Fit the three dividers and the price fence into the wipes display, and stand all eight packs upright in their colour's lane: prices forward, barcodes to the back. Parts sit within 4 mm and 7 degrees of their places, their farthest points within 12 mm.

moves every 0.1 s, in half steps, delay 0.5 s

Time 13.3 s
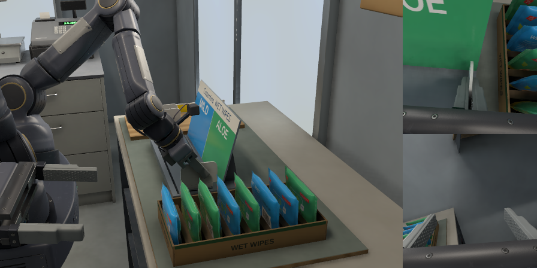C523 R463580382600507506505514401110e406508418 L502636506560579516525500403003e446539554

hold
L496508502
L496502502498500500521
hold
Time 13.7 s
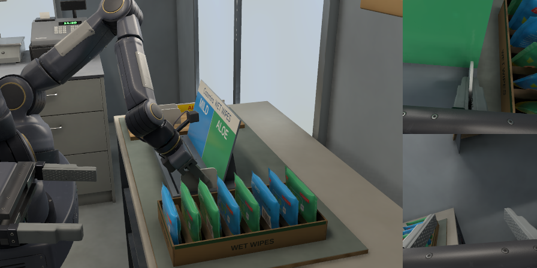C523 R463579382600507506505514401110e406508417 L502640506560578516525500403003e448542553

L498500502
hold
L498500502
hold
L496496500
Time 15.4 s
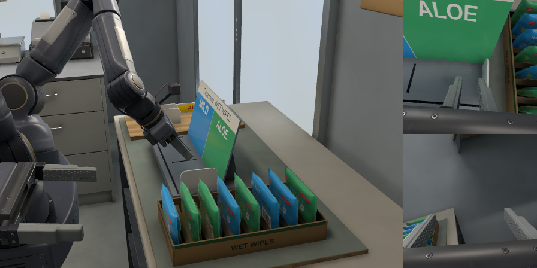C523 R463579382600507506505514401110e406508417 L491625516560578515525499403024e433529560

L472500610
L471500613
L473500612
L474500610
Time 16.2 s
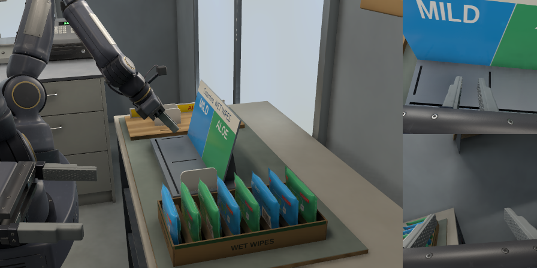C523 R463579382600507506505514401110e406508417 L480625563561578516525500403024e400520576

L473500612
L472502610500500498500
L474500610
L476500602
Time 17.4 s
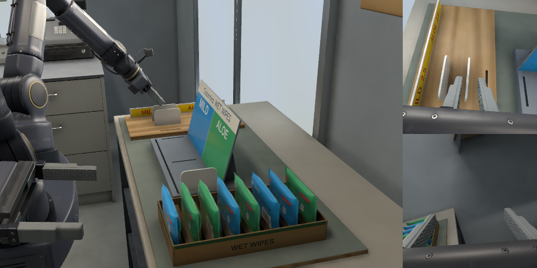C523 R463579382600507506505514401110e406508417 L465626625562577516525500403024e385524584

L500498498
L502498496
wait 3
L508516501
L518536505
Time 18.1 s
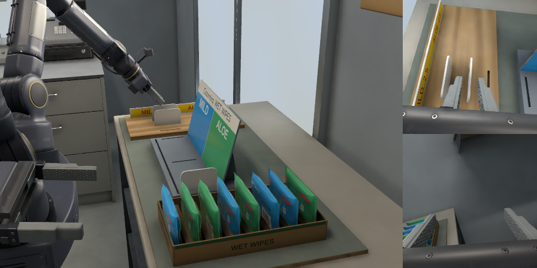C523 R463579382600507506505514401110e406508417 L465626625562577516525500403024e386524584

L529556508
L533560510
L531552508
L522538504
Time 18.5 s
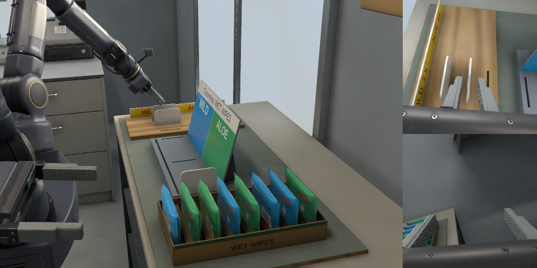C523 R463579382600507506505514401110e406508417 L466627625562577516525500403024e386524584

L512520501
hold
hold
L498498500502500498476
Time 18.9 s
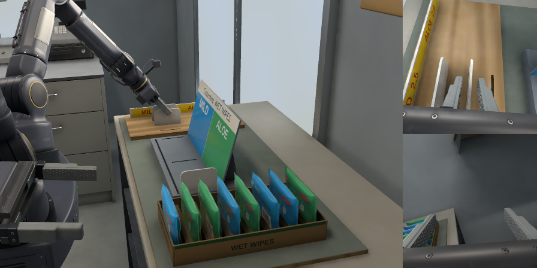C523 R463579382600507506505514401110e406508417 L472638627562577516525500403024e389532592

hold
L500500500500500500500
hold
hold
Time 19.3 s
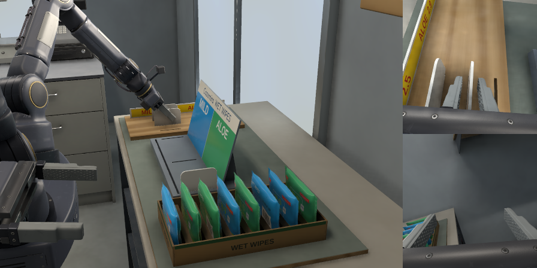C523 R463579382600507506505514401110e406508417 L474642627562577516525500403024e392537597

hold
hold
hold
L498480498
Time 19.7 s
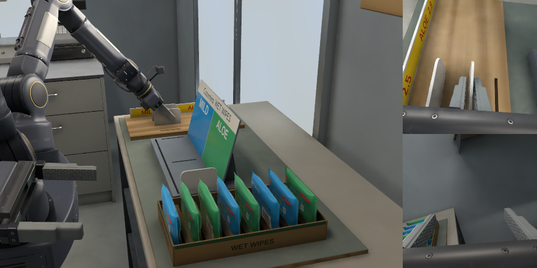C523 R463579382600507506505514401110e406508417 L474642627563576516525500403005e391538597

L498458496
L500442478
L502442452
L504458421
L504480399
L506494389
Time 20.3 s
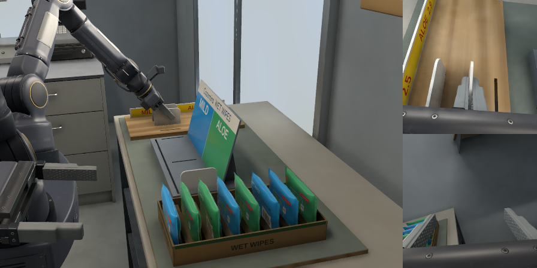C523 R463579382600507506505514401110e406508417 L474641627562576516525500403003e391537596

L507496387
L514496389
L518496390e519494490
L522498390
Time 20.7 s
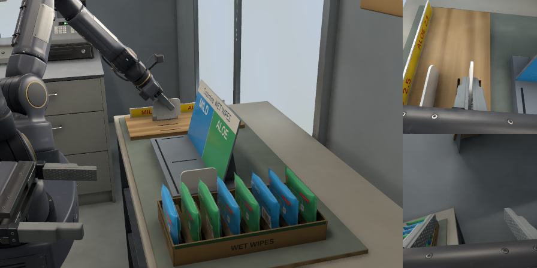C523 R463579382600507506505514401110e406508417 L475630619563576516525500403003e391527587

L526498392
L528500396
L527500402
L522500420
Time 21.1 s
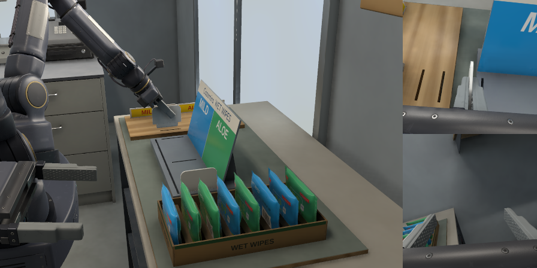C523 R463579382600507506505514401110e406508417 L477629596562576517525500403003e390525584

L516498443
L506498471
hold
L498500500
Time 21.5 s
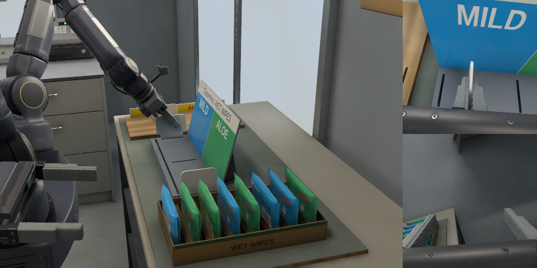C523 R463579382600507506505514401110e406508417 L482629573562576516525500403003e398525583

hold
L502500496
L509500481
L517504463
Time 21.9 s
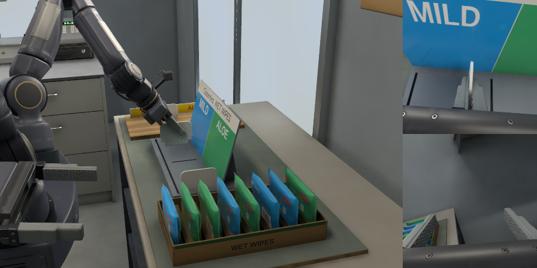C523 R463579382600507506505514401110e406508417 L485629561562576516525500403003e405527582

L526510446
L530518442
L519526460
L507534481
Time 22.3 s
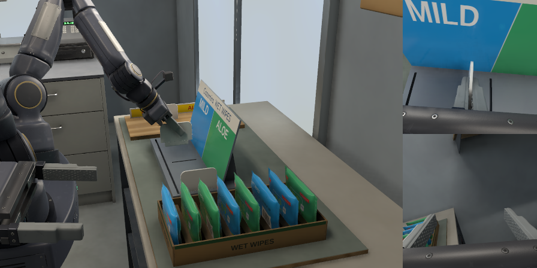C523 R463579382600507506505514401110e406508417 L486629560562576516525500403003e406527582

L498532498
L498530500
L498526500
L498528500
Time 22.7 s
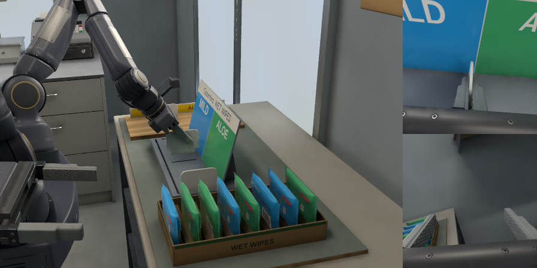C523 R463579382600507506505514401110e406508417 L491632550562577516525500403003e416531582

L498522500
hold
hold
L498508500
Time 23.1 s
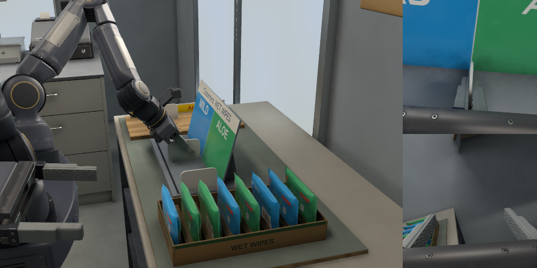C523 R463579382600507506505514401110e406508417 L491639549563576516525500403003e423537584

L498502500498500502521
hold
hold
hold
hold
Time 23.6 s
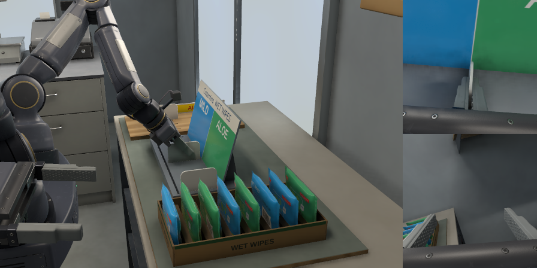C523 R463579382600507506505514401110e406508417 L491640549563576517525500403003e424539584

hold
L498494500
L490482499
L480464496
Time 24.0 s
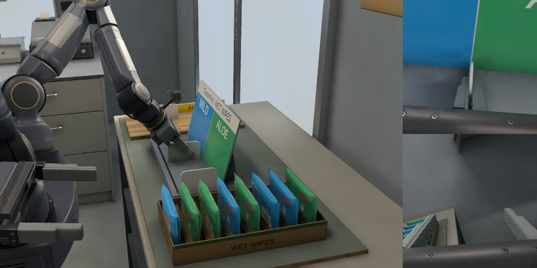C523 R463579382600507506505514401110e406508417 L491640549563576516525500403003e424539584

L465440493
L458426495
L456438527
L461464567
